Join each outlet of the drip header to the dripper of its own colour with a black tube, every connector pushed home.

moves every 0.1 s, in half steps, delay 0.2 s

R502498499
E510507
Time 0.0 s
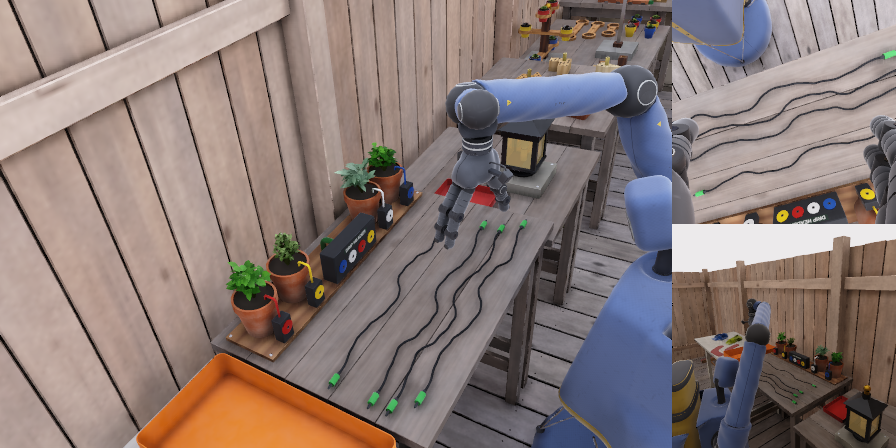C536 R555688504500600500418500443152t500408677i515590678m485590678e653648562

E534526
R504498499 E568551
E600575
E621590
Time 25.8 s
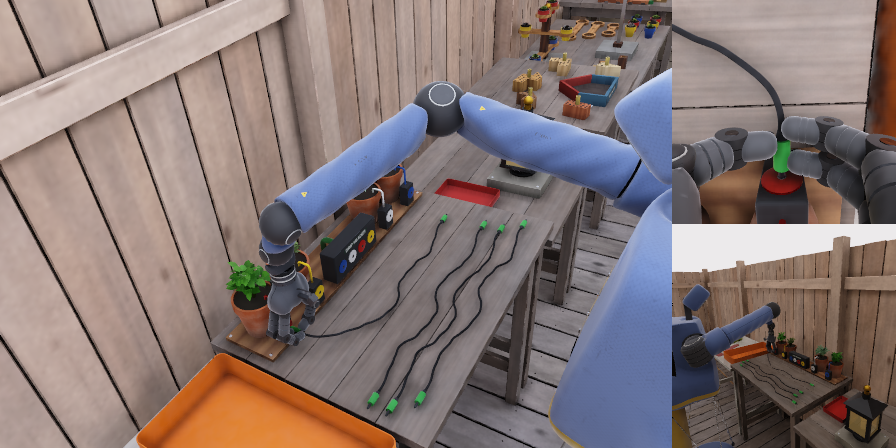C536 R447752492503600498438500422004t500483659i515507661m485513660e541634536

R492498506
R485498511
R481496515
R481496518501498501500
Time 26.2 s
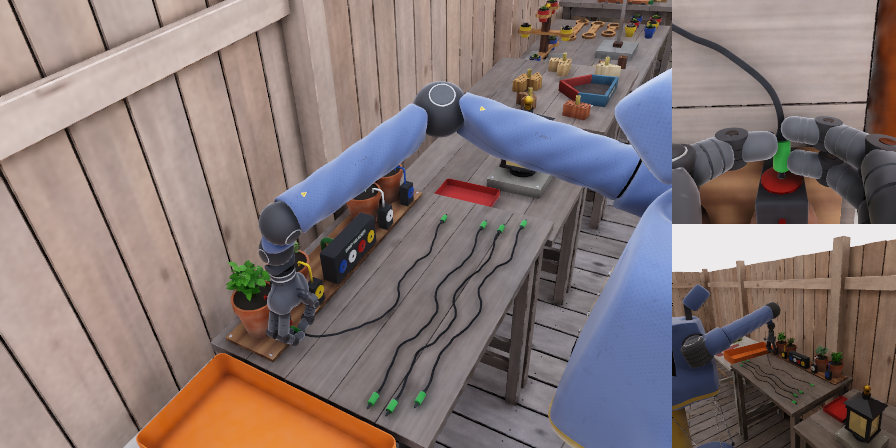C536 R446752492503600498438500422004t500484659i515507661m485513660e541634535

R480496519501492501500
R484496515500488500500
R485496516500492500500
hold
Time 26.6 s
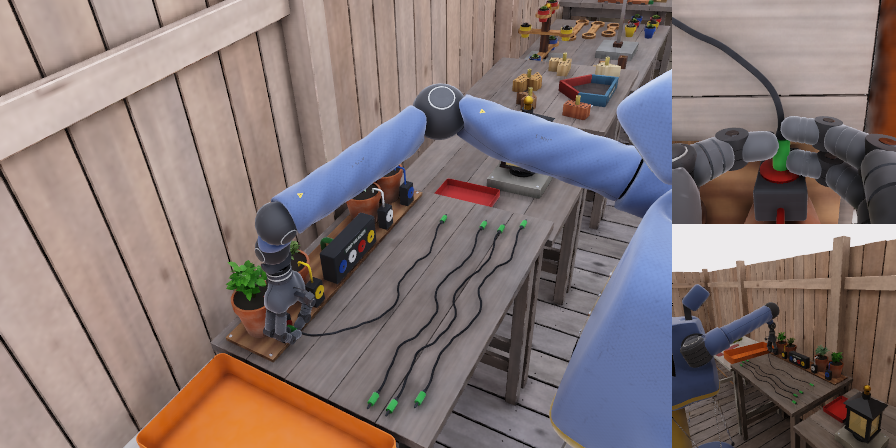C536 R444752494503600498440500420003t500484659i515507661m485512660e540635534

hold
R493496507
R503496500
R506496497500500500500
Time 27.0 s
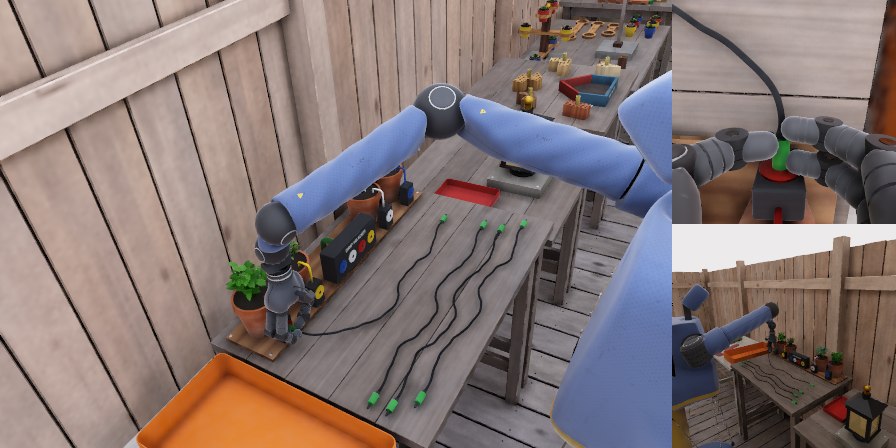C536 R444752494503600499444500417003t500484659i515507661m485512660e540634534

R507496495
hold
hold
hold
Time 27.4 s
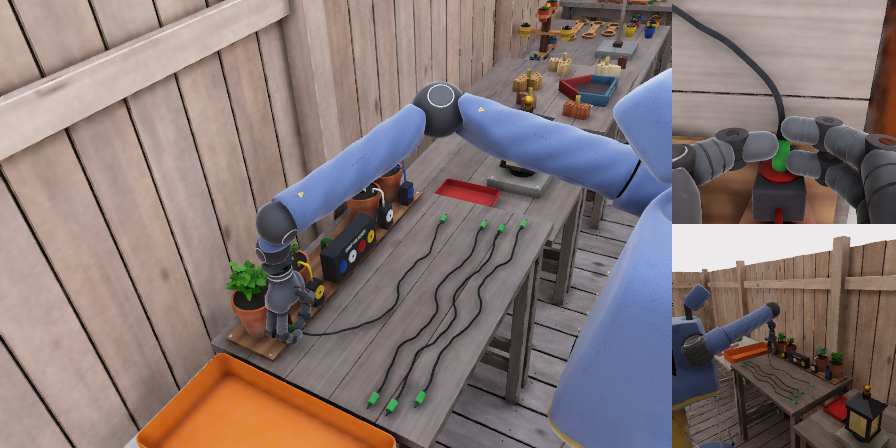C536 R445752494502600499444500417003t500484659i515507661m485512660e541634535

R504498498t500524483i500479486m500481488
R501498499t500511493i500495494m500493494
Rt500495498i500513498m500509498
R501498499t500488501i500519499m500514500
Rt500486502i500520500m500515501
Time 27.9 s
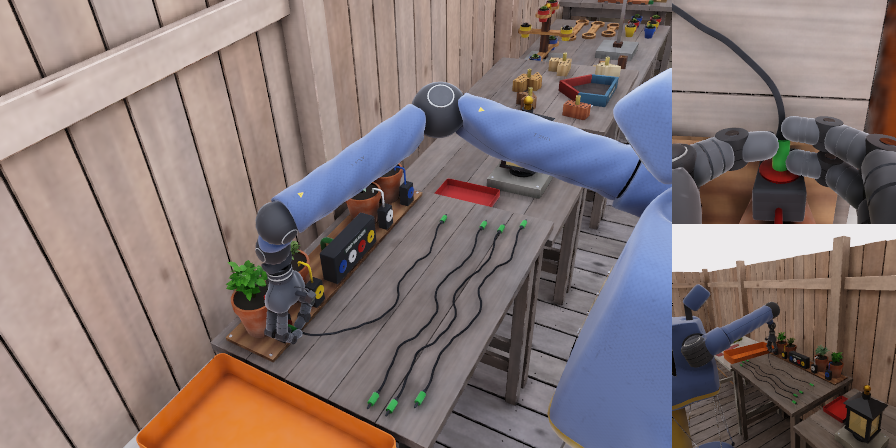C536 R445752494503600499444500417004t500484659i515508661m485513660e541634534

Rt500490501i500512501m500513501
Rt500497499i500504500m500504500
Rt500500499
R504486498t500501500i500499500m500498500
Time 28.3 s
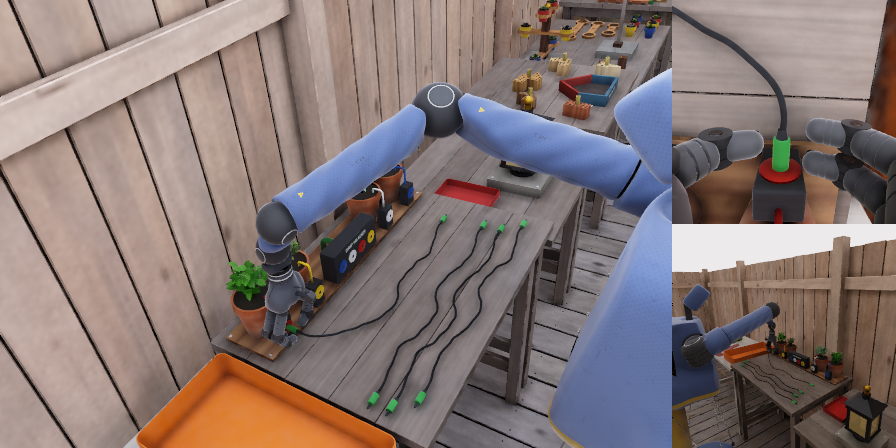C536 R445752494503600499444500417035t500471659i515527660m485528660e541634534

R506472497
R517458499e512474505
R531454501500502500500e521466516
R554460515500508500500
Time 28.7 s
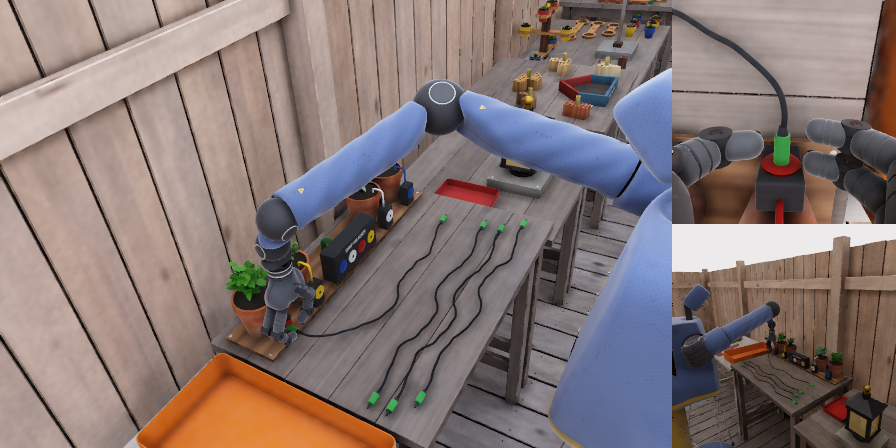C536 R445748494502600499444500417033t500472658i515527660m485527660e541632534

R576472529500514500500
R588486543499520499500
R590494556499524499500e563494588
R586498568499526499500e568476576
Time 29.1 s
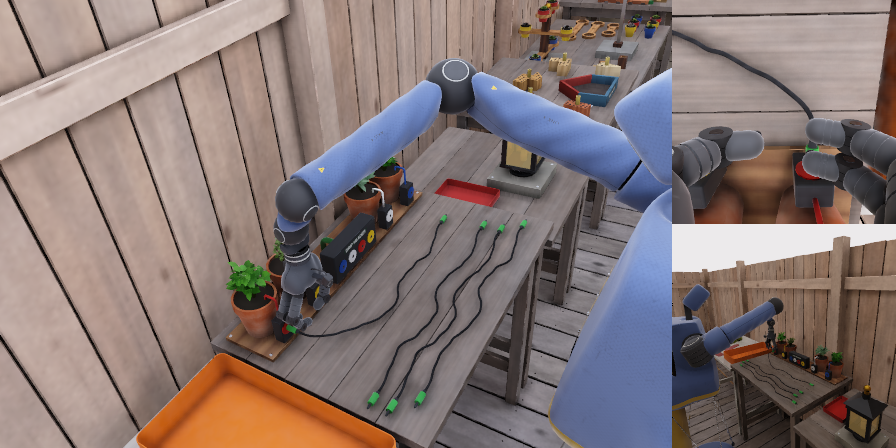C536 R458741498502600499438500422033t500472659i515527660m485527660e550625544

R581498574501526499500e569470566
R574496579501526499500e571484568
R571500582500528497500e572498572
R570498583499528499500
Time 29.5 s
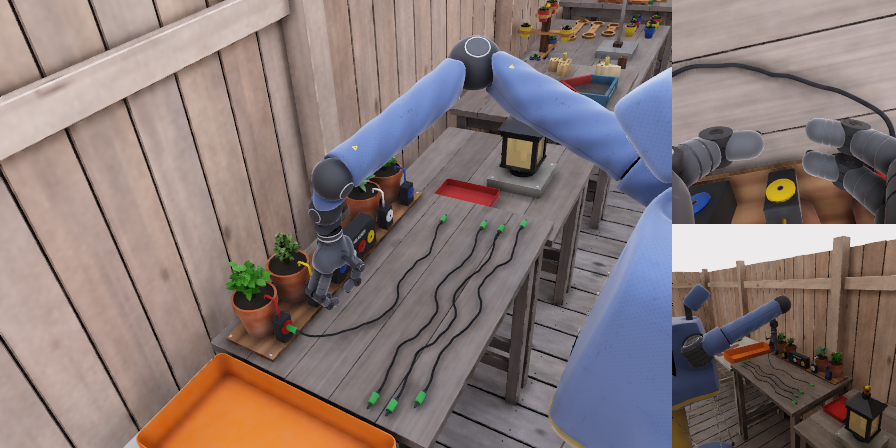C536 R476741513501600499424500435033t500472659i515527660m485527660e565620561

R570498583501526499500
R570498583501526499500
R569498579501526499500e576504556
R569498579501526499500e577502552
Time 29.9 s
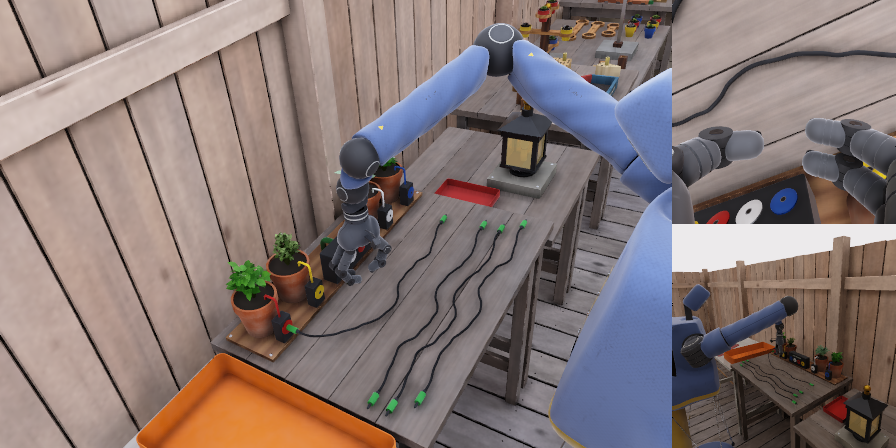C536 R491741532501600498412500452032t500472659i515527660m485527660e581620577

R570496583501528499500e581504550
R569496582501528499500e581508547
R570498583501528499500e583510546
R569498579501526499500e581512542
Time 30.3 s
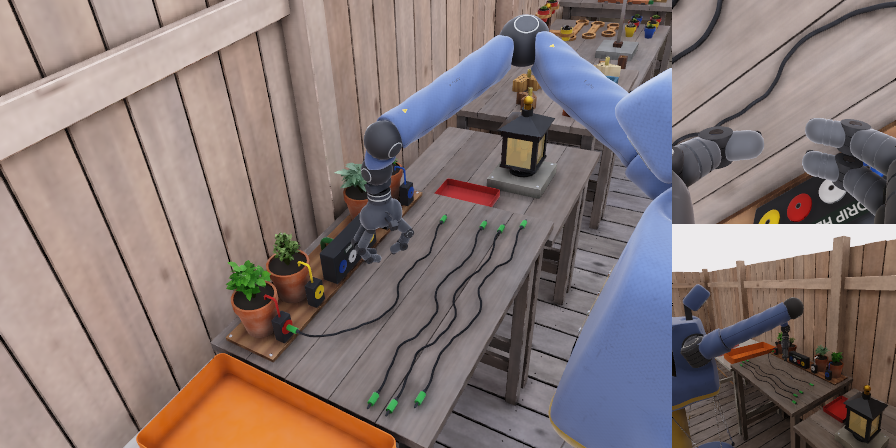C536 R506741550500600498404500471032t500472659i515527660m485527660e599621589

R569498579501526499500e582510538
R570498581503526500500e584510533
R570496583503526500500e583512530
R569498582501526499500e583514528
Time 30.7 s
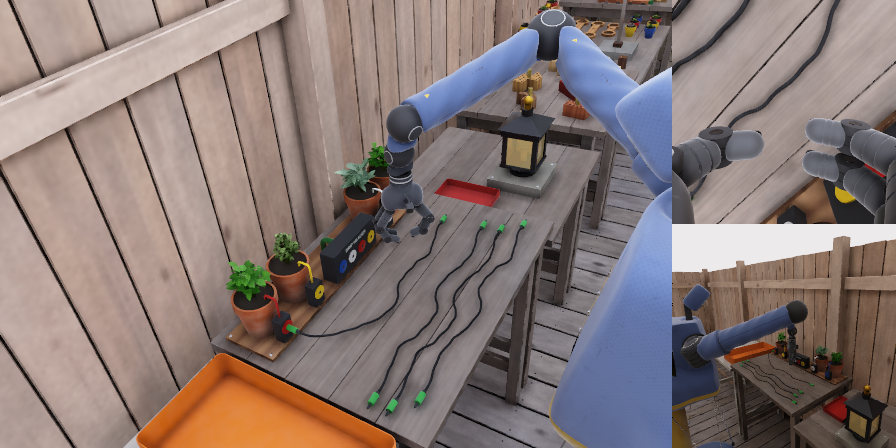C536 R521741568500600498400500490032t500472659i515527660m485527660e618623598

R569500582501528499500e579514524
R567508581501528499500e576518521
R564520578501526499500e570526521
R555538570501526499500e555536520
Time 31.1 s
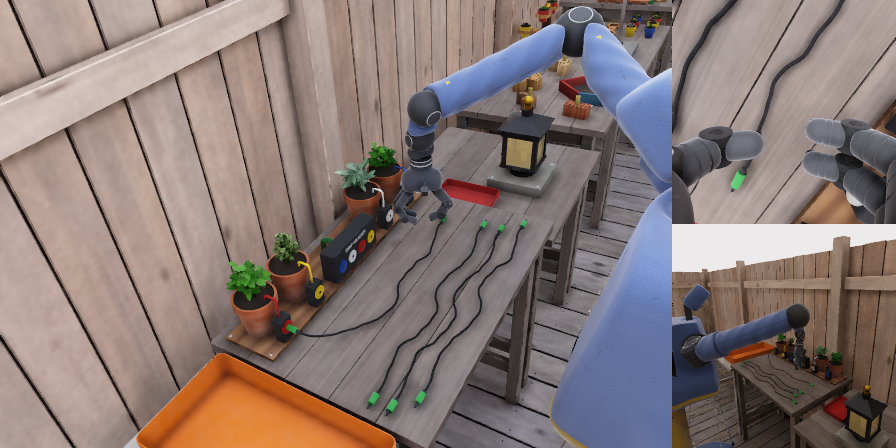C536 R536741586500600499401500510032t500472659i515527660m485527660e637625604

R545550560503526500500e540540518
R532556543503526500500
R521552530503526500500
R514538518501520499500
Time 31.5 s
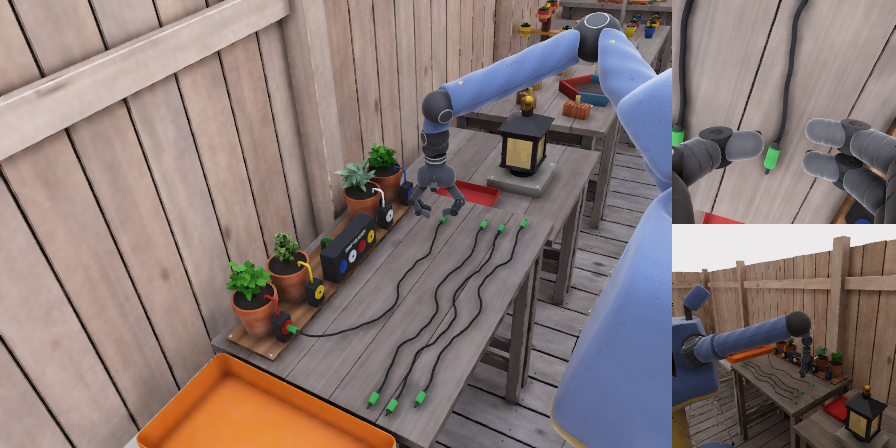C536 R547753602500600499405500532032t500472659i515527660m485527660e651633609

R509528511501512499500
R504514504501506501500
R501504499501502501500
hold
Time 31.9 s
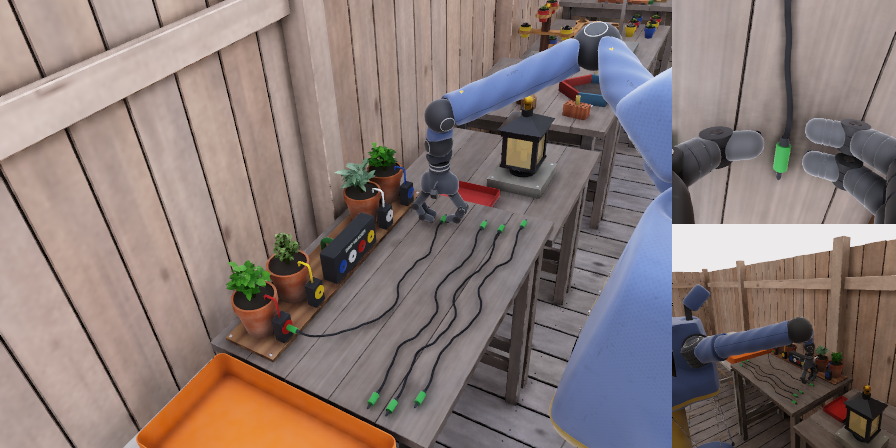C536 R549759605500600500409500542032t500472659i515527660m485527660e652637610

hold
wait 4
R498496496
hold
hold
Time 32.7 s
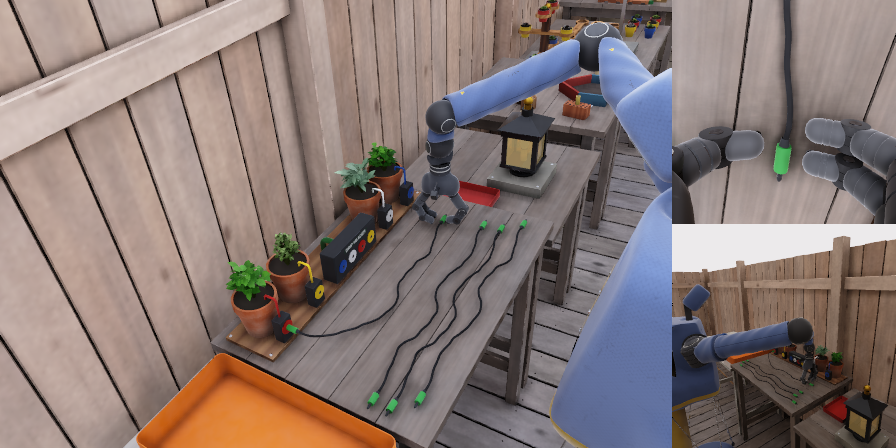C536 R550760605500600500409500542032t500472659i515527660m485527660e652638611

hold
R502504504
R505510510500498500500t500504498i500496499m500496499
R506514511t500503500i500498500m500497500
R505514510t500506497i500495498m500495498e499506501
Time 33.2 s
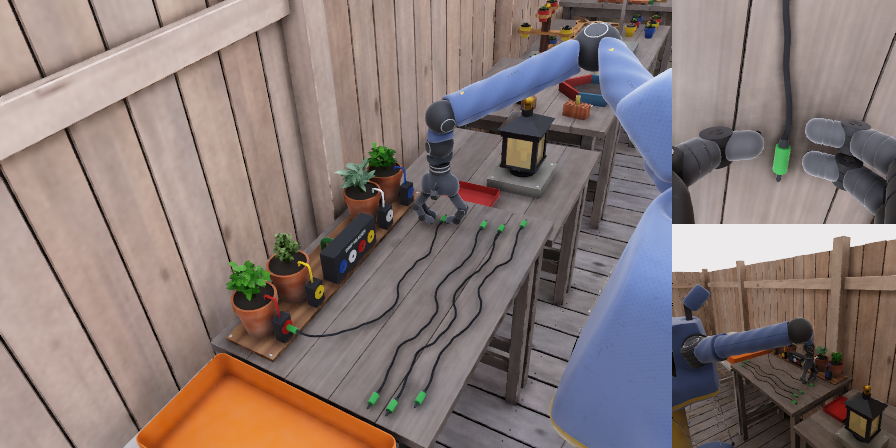C536 R549760606500600500409500542032t500472659i515527660m485527660e652638611

R505514507t500500501i500500501m500499501
R503512506t500504499i500495499m500496499
R503506503t500498502i500501501m500501501
hold
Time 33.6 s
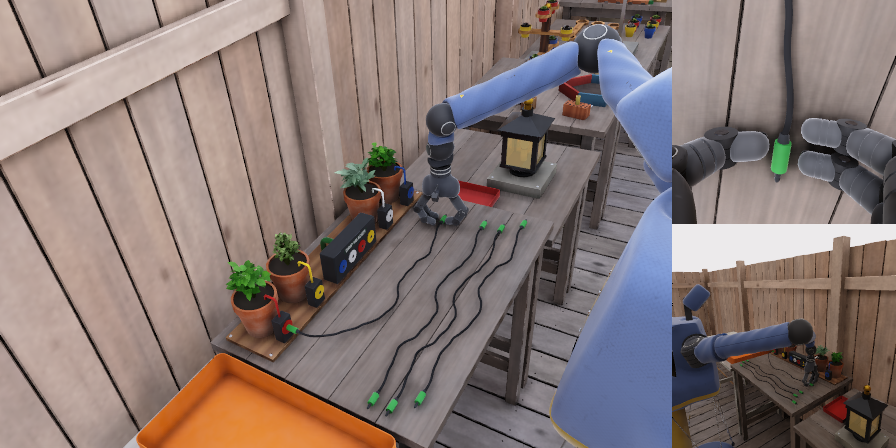C536 R550764608500600500409500541024t500476657i515523659m485523659e652639611

R501500499i500503501
Rt500497501m500503501
Rt500503501i500498501m500498501
Rt500504501i500496501m500496501
Rt500505501
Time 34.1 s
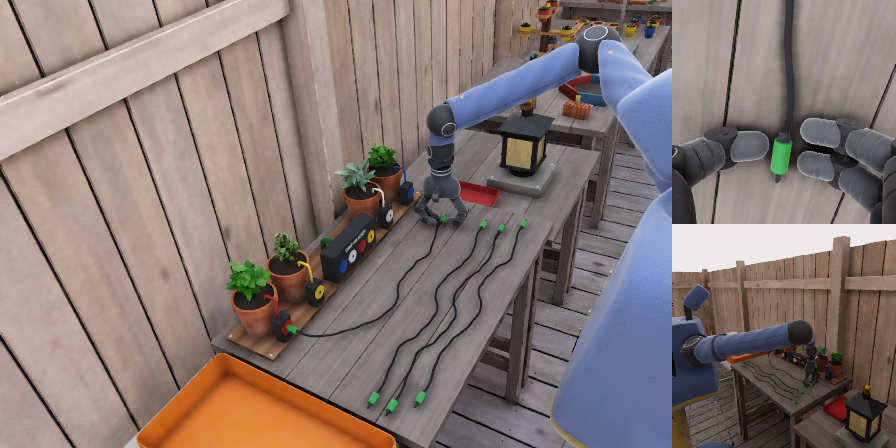C536 R551765609500600500409500541025t500476658i515523659m485523659e653640611

Rt500504500i500496500m500496500
Ri500495500m500496500
Rt500502500m500496500
Rt500503501i500496501m500496501
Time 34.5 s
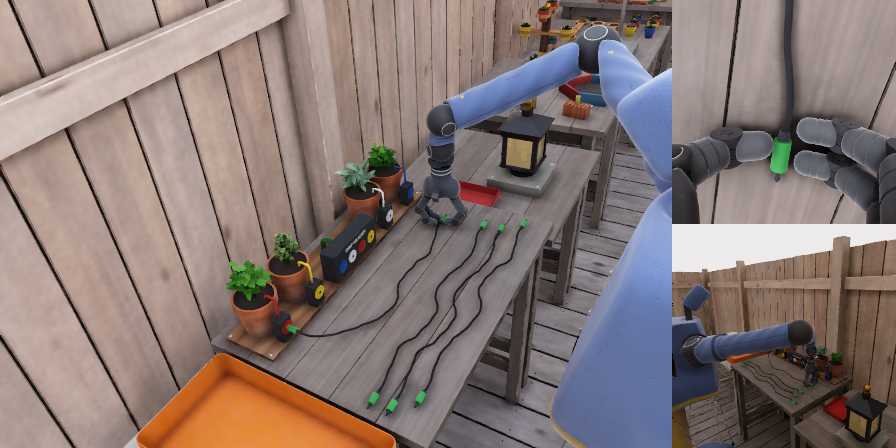C536 R551764609500600500409500541017t500480658i515519660m485519660e653640611

Ri500496501m500496501
Rt500499501i500496501m500496501
Rt500498500i500495500m500501500
Ri500495500
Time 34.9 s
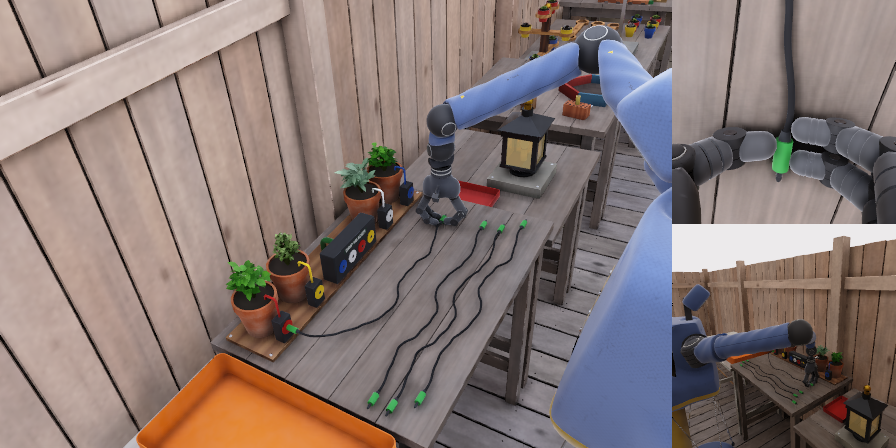C536 R551764609500600500409500541010t500482659i515515660m485516660e653640611

Ri500495500
Ri500495500
Ri500495500
Ri500495500
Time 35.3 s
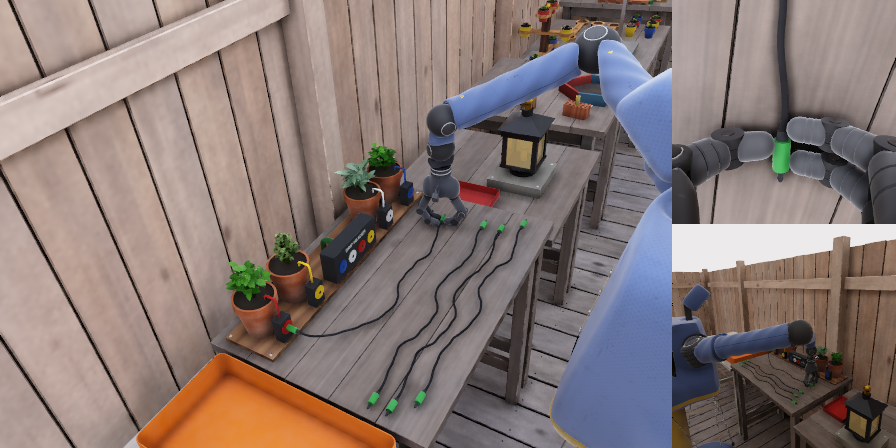C536 R551764609500600500409500541010t500481658i515511660m485516660e653640611

Ri500495500
Rt500506498i500496498m500496499
Rt500517491i500489493m500488494
Rt500525484i500482487m500480489
